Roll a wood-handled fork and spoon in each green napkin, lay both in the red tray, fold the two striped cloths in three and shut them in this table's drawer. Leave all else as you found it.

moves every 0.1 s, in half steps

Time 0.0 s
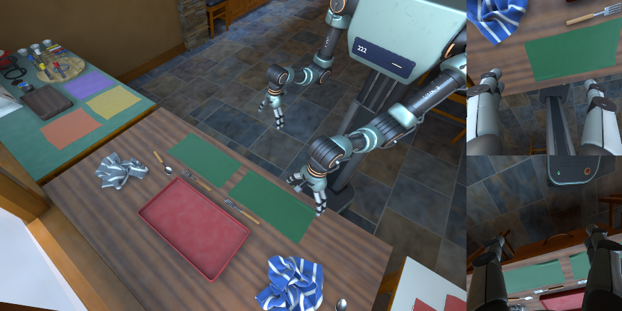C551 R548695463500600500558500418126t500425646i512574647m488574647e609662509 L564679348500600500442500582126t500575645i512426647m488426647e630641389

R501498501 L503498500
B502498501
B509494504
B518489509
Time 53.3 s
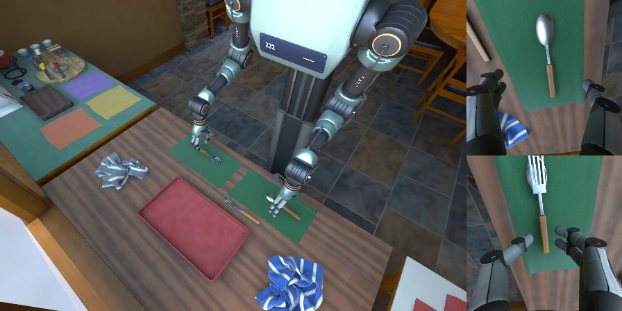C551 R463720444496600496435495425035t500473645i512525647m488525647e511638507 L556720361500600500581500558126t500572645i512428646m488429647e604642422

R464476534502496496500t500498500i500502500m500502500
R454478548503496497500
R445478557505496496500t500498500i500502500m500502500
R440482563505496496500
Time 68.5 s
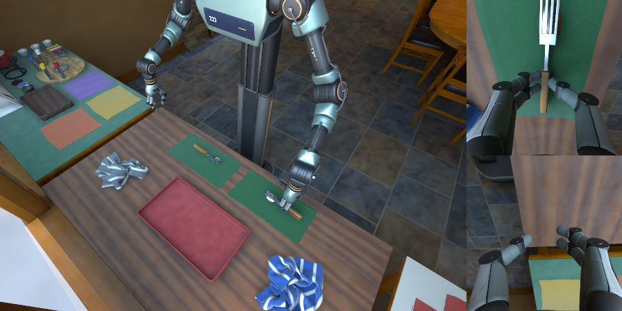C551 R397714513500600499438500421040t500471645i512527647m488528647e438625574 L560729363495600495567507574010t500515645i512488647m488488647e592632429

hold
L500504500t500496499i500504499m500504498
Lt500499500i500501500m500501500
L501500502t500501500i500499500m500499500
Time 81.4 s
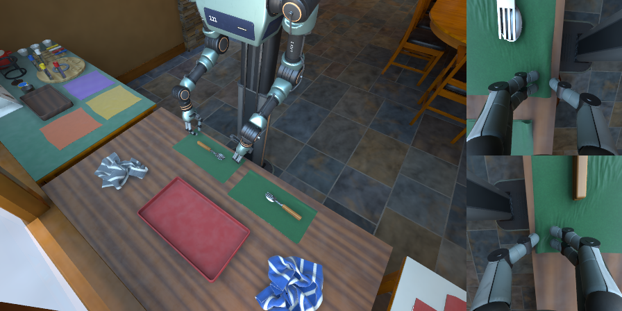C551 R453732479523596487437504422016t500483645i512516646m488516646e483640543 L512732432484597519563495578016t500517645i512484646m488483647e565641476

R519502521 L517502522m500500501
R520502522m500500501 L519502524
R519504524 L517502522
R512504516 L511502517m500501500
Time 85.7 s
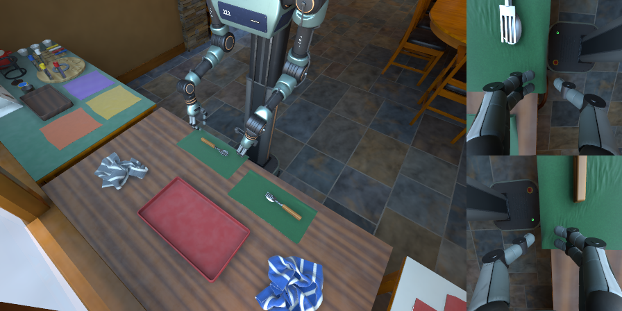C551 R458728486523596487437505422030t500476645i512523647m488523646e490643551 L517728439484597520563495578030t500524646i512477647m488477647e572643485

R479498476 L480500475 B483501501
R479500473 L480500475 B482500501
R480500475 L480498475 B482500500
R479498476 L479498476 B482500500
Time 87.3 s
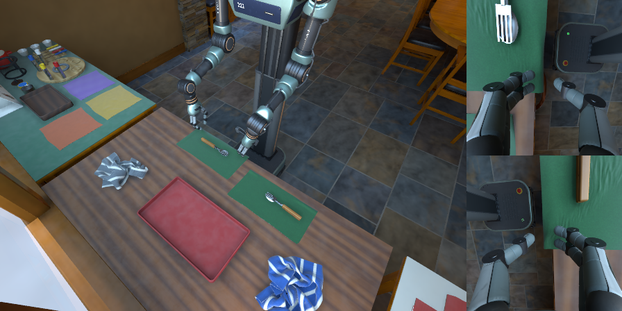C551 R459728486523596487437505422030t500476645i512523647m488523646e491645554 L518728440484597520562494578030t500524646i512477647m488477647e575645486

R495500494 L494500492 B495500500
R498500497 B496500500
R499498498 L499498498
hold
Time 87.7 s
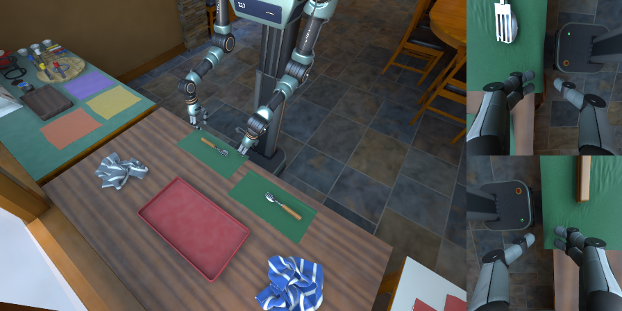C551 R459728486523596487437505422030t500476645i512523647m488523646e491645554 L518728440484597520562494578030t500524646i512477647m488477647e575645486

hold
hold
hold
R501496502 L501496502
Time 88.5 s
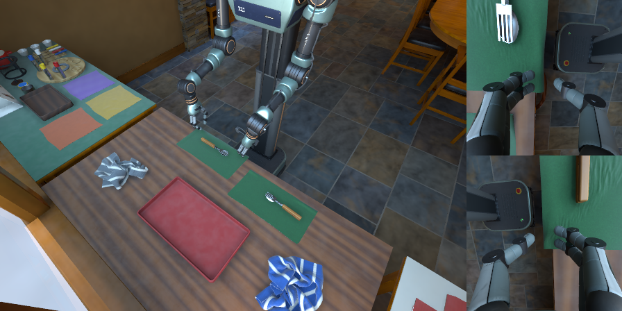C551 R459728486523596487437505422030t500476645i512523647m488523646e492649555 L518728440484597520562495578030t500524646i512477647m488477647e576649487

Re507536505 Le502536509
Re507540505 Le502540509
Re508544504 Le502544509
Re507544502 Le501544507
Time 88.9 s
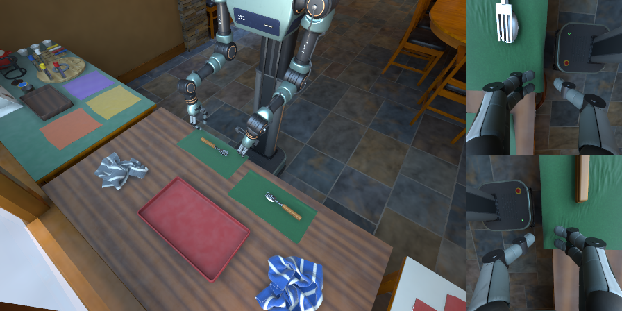C551 R459728486523596487437504422030t500476645i512523647m488523646e493657556 L518728440484597519562495578030t500524646i512477647m488477647e576657489

Re506542501 Le499542506
Re504540502 Le498540504
Re503538500 Le498538504
Re502534499 Le497534502
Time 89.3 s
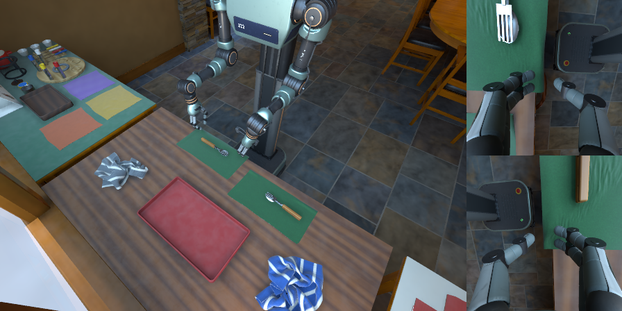C551 R459728486523596487437505422030t500476645i512523647m488523646e495666556 L518728440484597519562495578030t500524646i512477647m488477647e576666491

R501500502e502526499 L501500502e498526501
Re500520497 Le498520501
hold
hold
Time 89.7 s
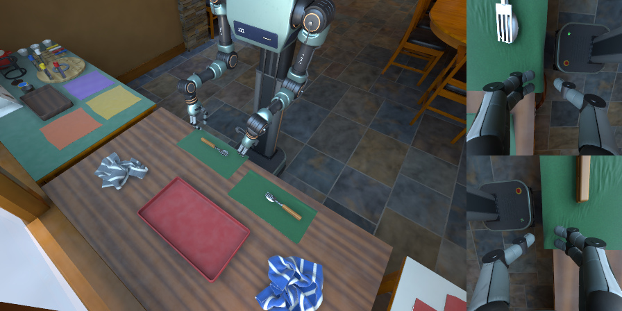C551 R459728486523596487437505422030t500476645i512523647m488523646e495670556 L518728440484597520562495578030t500524646i512477647m488477647e576670491

hold
hold
R504500505487500510500 L504500505487500510500
R506502511475500520500 L507502509475500520500i500499500
R510502515471500525500 L511502514471500525500
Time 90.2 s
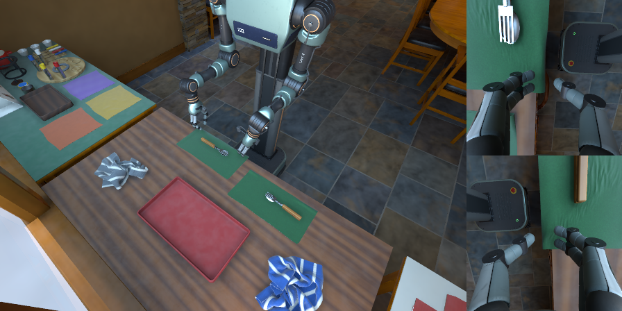C551 R459729487517596480438495422030t500476645i512523647m488523646e499670561 L518728440478597512562505578030t500524646i512477647m488477647e579669497

R511502514470500526500 L510502513470500526500
R507504509470500526500 L508504507468500525500
R505506506470500526500 L505508506468500525500
R502508506471500525500 L504508505468500525500
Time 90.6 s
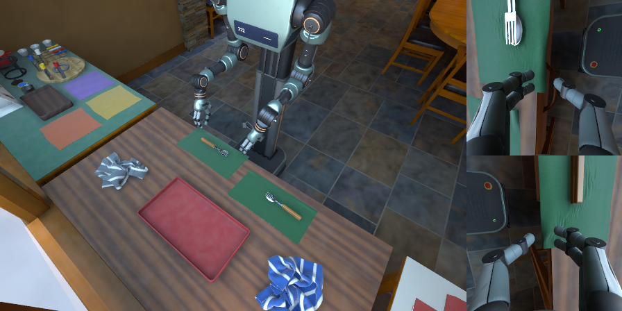C551 R460729488502592462441470425031t500476645i512523647m488523646e511666573 L519729441463593494560529575031t500524646i512477647m488477647e589666510

R505508506470500523500i500501500m500501500 L505508506470500526500t500501500m500499500
R505508506468500525500 L505510506470502526500
R505510506470502526500 L504510505470502526500
R504510505470502526500 L502510503468500525500
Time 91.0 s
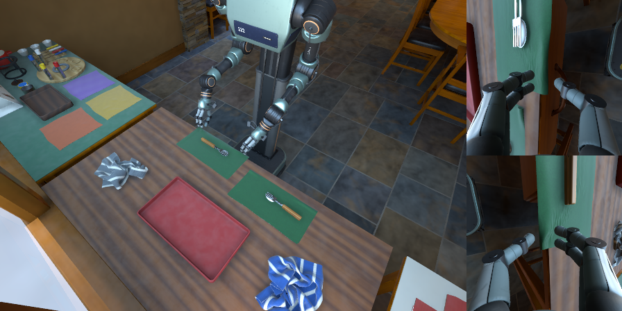C551 R461731489484579441449442436031t500476645i512524647m488524646e518661582 L520731442445579473552558564032t500525646i512477647m488476647e597662519

R502510503472500522500t500499500 L502510503472498522500i500499500
R500512503481500515500 L501514502481498515500
R496514501 L500514497t500501500m500499500
R495516497t500499500 L496516495
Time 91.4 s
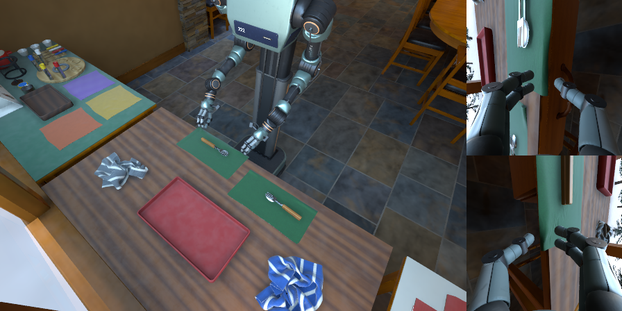C551 R461733489476569431456429445032t500475645i512524647m488524646e520659585 L520733442437568463544571555032t500525646i512476647m488476647e600660521

R495518494i500501500m500501500 L495518494i500499500
R497514492 L495516494
R495510494 L495510494
R495504494 L495504494
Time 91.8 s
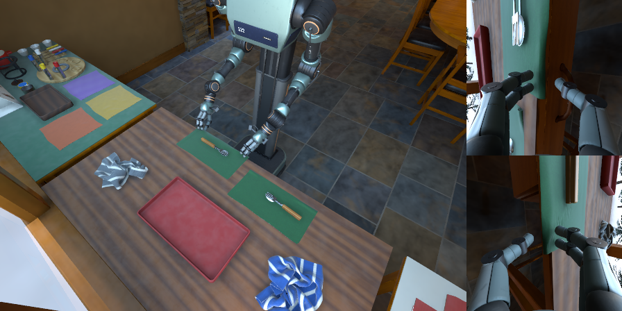C551 R460737488476569431456429445034t500474645i512525647m488525646e518661584 L519737441437568463544571555034t500526646i512475647m488475647e599662519

R494502492 L494500492
R491500489 L491498489
R490498487 L490498487
R488498484 L488500484
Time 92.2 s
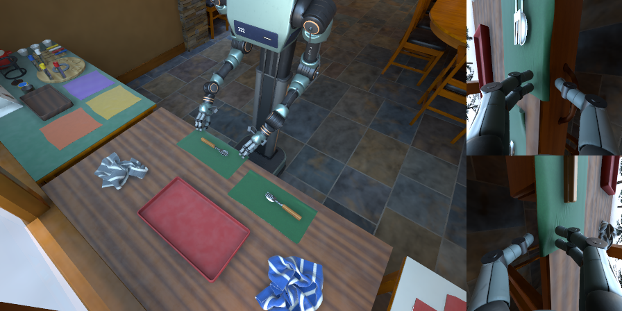C551 R458737486476569431456429445034t500474645i512525647m488525646e516662582 L517737438437568463544571555034t500526646i512475647m488475647e598663517

R488498484 L489500486
R493500491 L493498491
hold
hold
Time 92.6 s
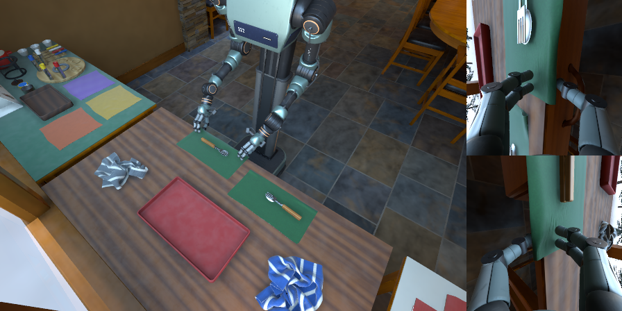C551 R456737484476569431456429445034t500474645i512525647m488525646e515663580 L516737436437568463544571555034t500526646i512475647m488475647e596664515

hold
hold
R501494502 L500496503t500499500i500501500m500502500
R501490502t500504499i500497499m500498499 L500492503t500497500i500503500m500503500
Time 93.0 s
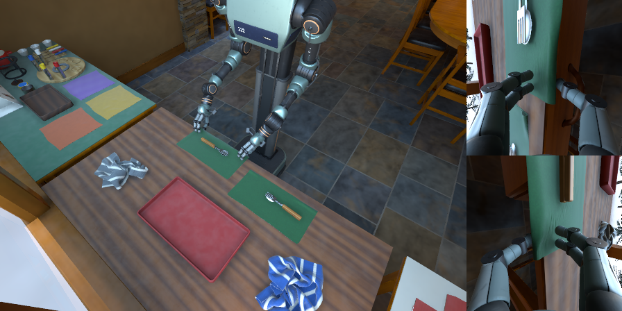C551 R456737484476569431456429445034t500474645i512525647m488525646e515663580 L516737437437568463544571555034t500526646i512475647m488475647e596663515

R502490503t500503500i500497500m500497500 L501490502t500495499i500504499m500504499
R502490503t500503500i500497500m500498500 L501490502t500496500i500503500m500503500
R501490502t500507498i500494499m500494499 L501490502t500496499i500503499m500503499
R500490500t500501500i500499500m500499500 L501490502t500493498i500505499m500506499
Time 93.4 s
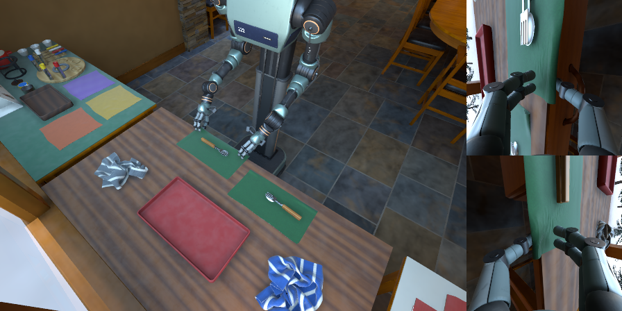C551 R457734484476569431456429445026t500478645i512521646m488522646e516662581 L516735437437568463544571555025t500521645i512479646m488479647e597663516

R501490502t500504499i500497499m500497499 L501490502t500498500i500501500m500502500
R501490502t500500501i500498501m500499501 L501490502t500495499i500504499m500504499
R500490500t500502501i500497501m500497501 L500490500t500501501i500499501m500500501
R500490500t500502501i500497501m500497501 L500490500t500496499i500503499m500504499
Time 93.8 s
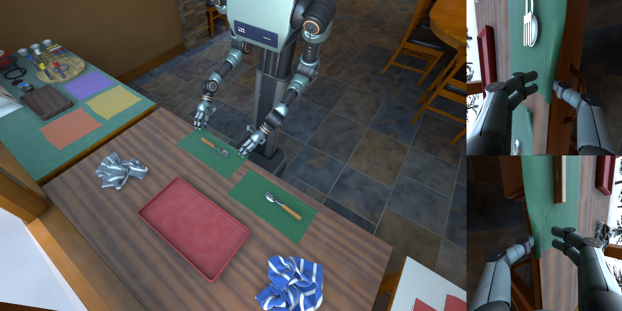C551 R457733484476569431456429445021t500481645i512519647m488520646e517662581 L516733437437568463544571555018t500517644i512482646m488483646e597663517

R499490498t500500501i500499500m500499500 L499490498t500500501i500501501m500501501
R499490498t500504499i500496499m500497499 L499492498t500499500i500501500m500501500
R498490497t500503500i500497500m500497500 L499492498t500496499i500503500m500503499
R499492498t500505498i500496499m500497499 L497492500
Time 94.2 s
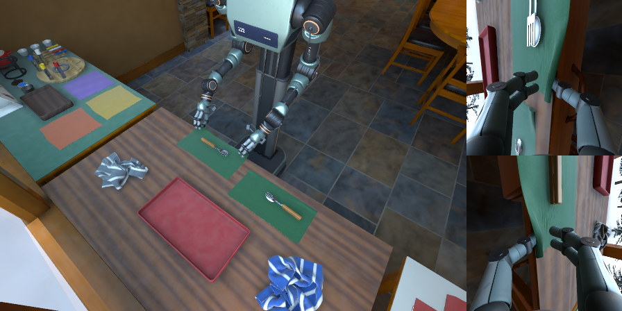C551 R456731484476569431456429445015t500484645i512515646m488517646e517662581 L516731437437569463544571555016t500517645i512483646m488485646e597663517

R499494498t500509497i500493498m500493498 L496492498m500503499
Rt500501500i500499500m500499500 L499496498t500497499i500503499m500503499
Rt500504499i500496499m500497499 Lt500497499i500503499m500503499
Rt500496502i500503501m500501501 Lt500502501i500500501m500499501
Rm500501501 Lt500497499i500503499m500502500
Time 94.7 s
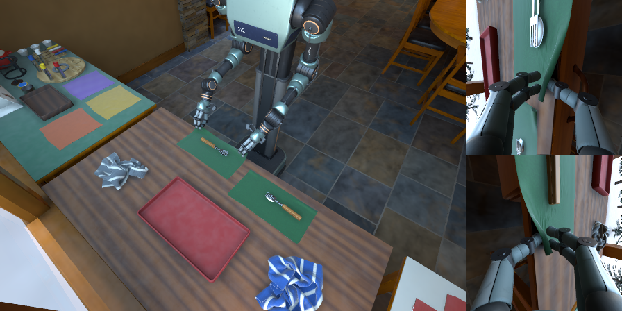C551 R456730484476569431456429445006t500489644i512511646m488513645e517662581 L515730436437568463544571555007t500511643i512487645m488488645e597663517

Lt500504502i500498501m500496502
Rt500498501 Lt500498500i500502500m500501500
R500500500501502502500 Lt500504502i500499501m500498501
hold
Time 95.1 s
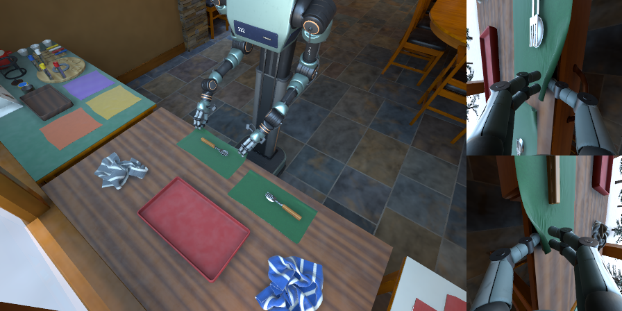C551 R456730484475569432456429445012t500485646i512514646m488514646e517662581 L515730436437568463544571555009t500513645i512487646m488487646e597663517

R501498502500500500500
R501498502
hold
hold
R501502502t500501500 L501502502
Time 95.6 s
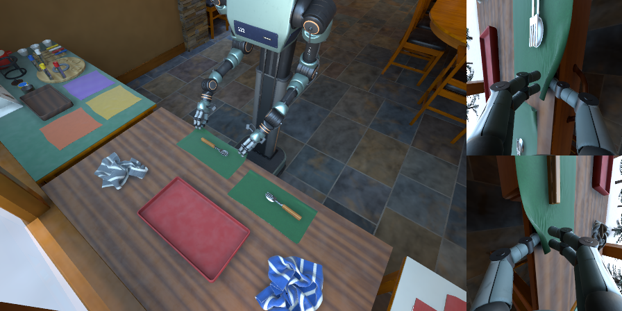C551 R456730484476569432456429445012t500485646i512514646m488514646e517662581 L515730436437568463544571555011t500515645i512487646m488486646e597663518

R503504500t500504499i500498500m500498500 L502504503t500497499i500502500m500502500
R504506502t500503500m500497500 L502506503t500497500
R501506502t500503499m500498500 L502506503t500497499m500502499
R501504502t500506497i500495498m500495498 Lt500498500i500502500m500503500
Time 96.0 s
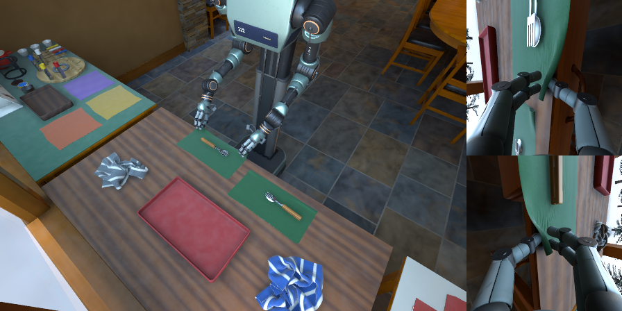C551 R457732484476569432456429445007t500488645i512512646m488512646e518662581 L516732437437568463544571555007t500512645i512488646m488488646e597663518

R501502502t500501500i500499500m500499500 L500502503t500498499m500502499
Rt500504499i500497499m500497499 Lt500493497i500505498m500505498
Rt500507497i500495498m500495498 L501500502t500499500i500501500m500500501
Rt500510495i500492497m500492497 Lt500497499i500503499m500503500
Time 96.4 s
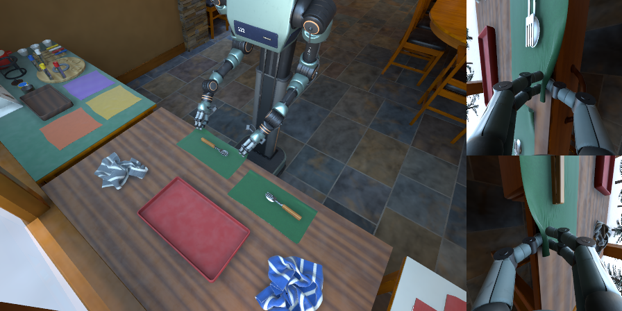C551 R457732484476569432456429445000t500493643i512509645m488509645e518662581 L516732437437568463544571555000t500508643i512491645m488491645e597663518

Rt500508496 Lt500494498i500506498m500506498
L500500500t500491496i500508497m500508496
R500500500 Lm500507497
Lt500492497
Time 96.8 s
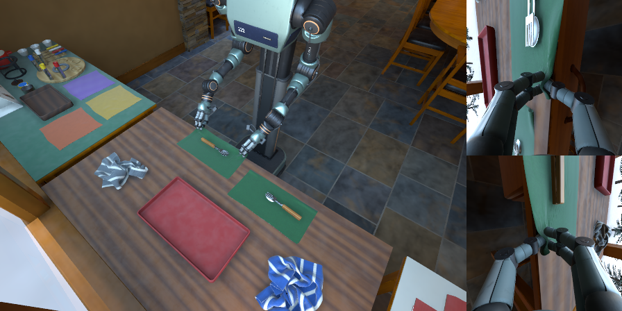C551 R457732484476569432456429445000t500495643i512507645m488507645e518662581 L516732437437568463544571555000t500506643i512493645m488494645e597663518

hold
Li500507498m500506498
hold
Lt500492496i500508497m500507497
hold
R500496500502500499500 L500496500503502500500
R500490500506500495500 L500490500509502495500
R497486500511500491500 L500486497511500491500
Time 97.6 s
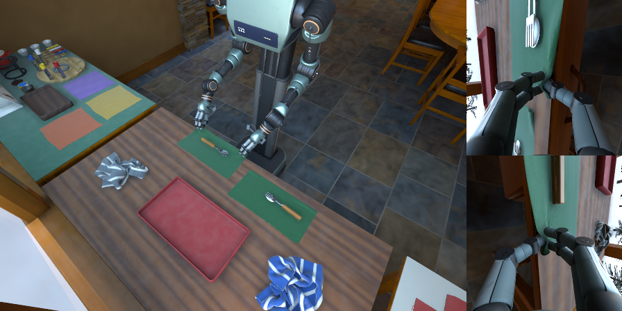C551 R457732484477570433455431443000t500495643i512507645m488507645e517662581 L516732437438570465545569557000t500506644i512493646m488494645e597663517

R496484498513500490500 L498484494513500490500
R495486497513500490500 L496486495513500490500
R495488497511500489500 L496486495513500490500
R495488494513500487500 L496488495514500489500
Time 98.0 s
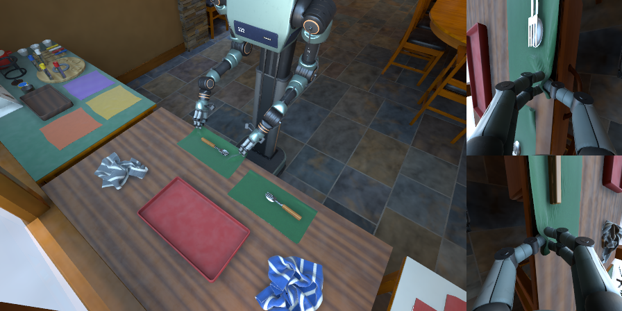C551 R456729484482577439450440438000t500495643i512507645m488507645e515663578 L515729436443577471550560563000t500506644i512493646m488494645e595664515

R495488494517500486500 L494488492517500486500
R494488492519500485500 L494488492518500484500
R491488492519500485500 L494488489518500484500
R491488492519500485500 L491488489519500485500
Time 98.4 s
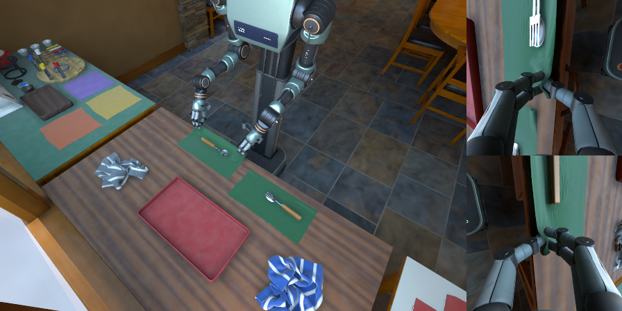C551 R455727482490586450445453431000t500495643i512507645m488507645e511666572 L514727435452586481555546569000t500506644i512493646m488494645e590667509

R491488489519500485500 L491490489519500485500
R491492489520500484500 L491492489520500484500
R491494489520500484500 L491492489520500484500
R491494489519500485500 L491494489519500485500
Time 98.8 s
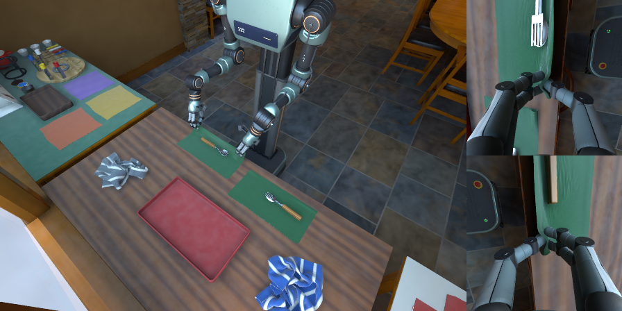C551 R453726480500593462440470426000t500495643i512507645m488507645e503669564 L513726432461592494560530575000t500506644i512493646m488494645e583669499

R491494489519500485500 L491496489519502485500
R491496489519500485500 L491496489519502485500
R491498489518500484500 L491496489519500485500
R491498489518498484500 L491498489518500484500
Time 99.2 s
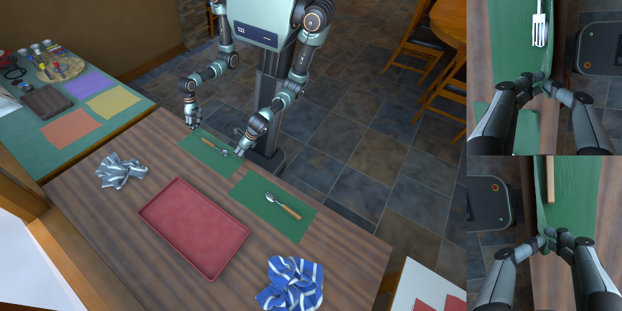C551 R451725478511596475438486423000t500495643i512507645m488507645e495670555 L511725430471596507562513577000t500506644i512493646m488494645e576670489

R491498489519500485500 L491498489518500484500
R491498489519500485500 L490498490519500485500
R491498489519500485500 L491498489519500485500
R490496490519500485500 L491498489519500485500
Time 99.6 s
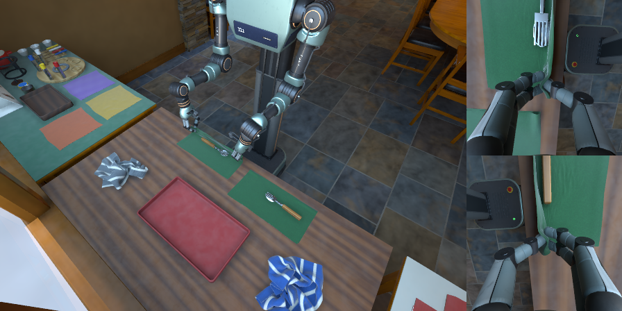C551 R450725476521597488437504422000t500495643i512507645m488507645e486669546 L509725428482596520563496578000t500506644i512493646m488494645e569669479

R490498490517500486500 L491498489517500486500
R493502491517500486500 L493500491516500488500
R493504491516500488500 L493502491516500488500
R493504491516500488500 L493504491516500488500
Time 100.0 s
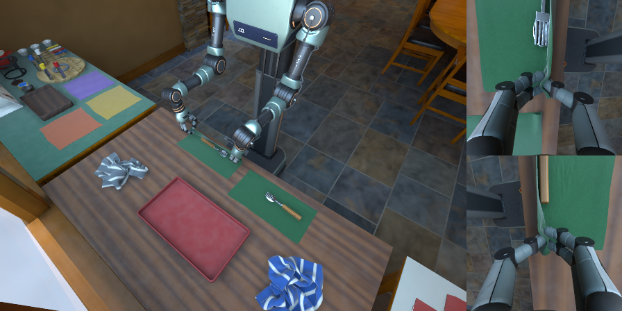C551 R448726474530595499438518423000t500495643i512508645m488507645e478666537 L507726426490595530562482576000t500506643i512493646m488494645e563666469

R493504491516500488500 L491506489516500488500
R495504494511500489500 L495506494513500490500
L498502497
hold
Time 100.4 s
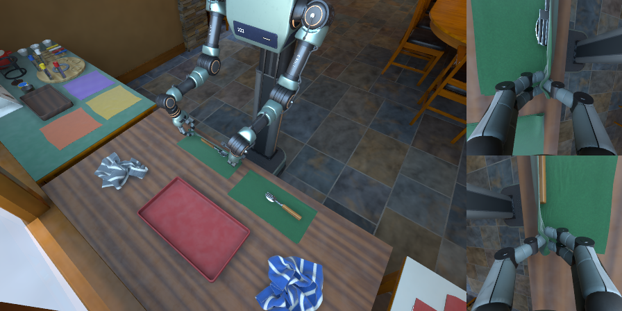C551 R447727472538592508441531426000t500495643i512508645m488507645e472663531 L506727424498592540560469574000t500506643i512493646m488494645e558662462

R502496503
hold
hold
hold
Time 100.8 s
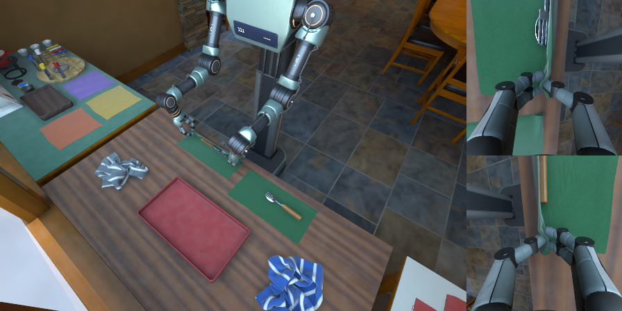C551 R447727472538592508440530426000t500495643i512508645m488507645e472663531 L506727425498592540560470574000t500506643i512493646m488494645e558662462

R498500497502500499500 L499498498502500499500
R496500495503500498500 L498498497505500496500
R496502495506500498500 L496500495503500495500
R496502495506500498500 L496502495503500495500
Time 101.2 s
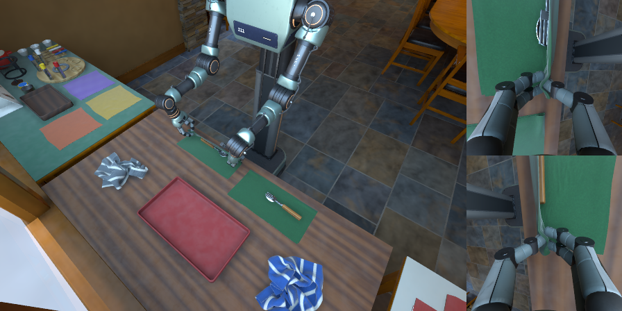C551 R446727471539592510441533426000t500495643i512508645m488507645e470662529 L505727424500591541559467573000t500506643i512493646m488494645e556661460

R498502494505500496500 L496502495505500496500
R496500495505500496500 L496500495505500496500
R496502495505500496500 L496500495505500496500
R496502495505500496500 L498502497505500496500
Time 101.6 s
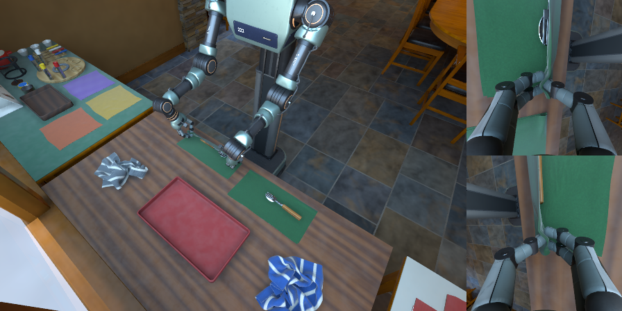C551 R445728470541590513442537428000t500495642i512508645m488507645e468659525 L504728423503589545558462572000t500506643i512493646m488494645e553658456

R496502495505500496500 L498502497503500498500
R496502495505500496500 L498502497503500498500
R498504497503500498500 L498502497503500498500
R498504497503500498500 L498504497503500498500
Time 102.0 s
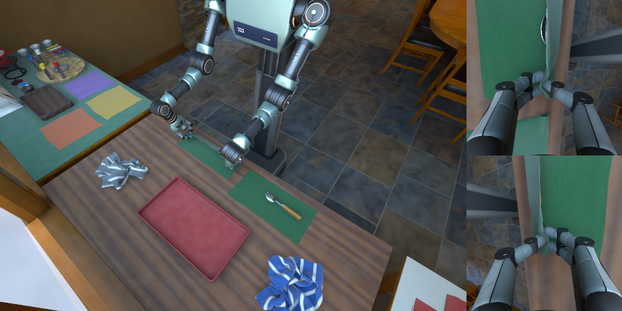C551 R444729469544588516443541429000t500495642i512508645m488507645e464656522 L504729422505588547557459571000t500506643i512493646m488494645e551656453

R498504497 L498504497502500496500
R498504497502500499500 L498504497
R499506498502500499500 L498504497503500498500
R499504498503500498500 L498506497
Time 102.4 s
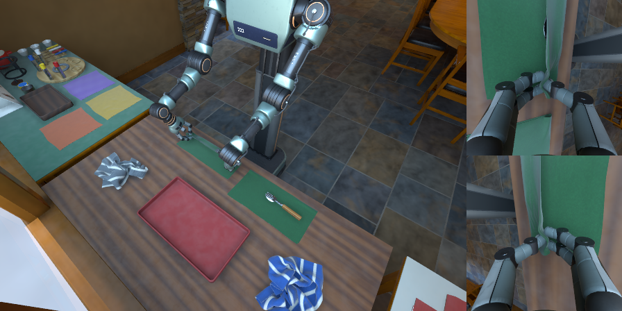C551 R444731468545588518444543430000t500495642i512508645m488507645e462654519 L503730421507587549556456570000t500506643i512493646m488494645e548653449

R498506497503500498500 L498506497503500498500
R498506497 L499506498
R497502500502500499500
hold
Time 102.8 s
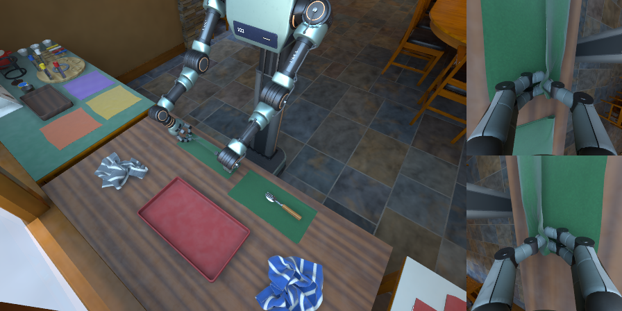C551 R443732467546586520444545431000t500495642i512508645m488507645e459650516 L502732420508586550556454569000t500506643i512493646m488494645e546649446

R501496502
hold
hold
hold
R502498503
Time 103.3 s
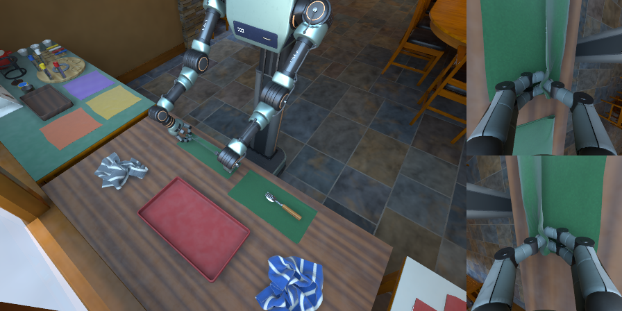C551 R443732467546586520444546431000t500495642i512508645m488507645e459650515 L502732420508586550556455569000t500506643i512493646m488494645e546649446

R504496505 L504496502
hold
hold
hold
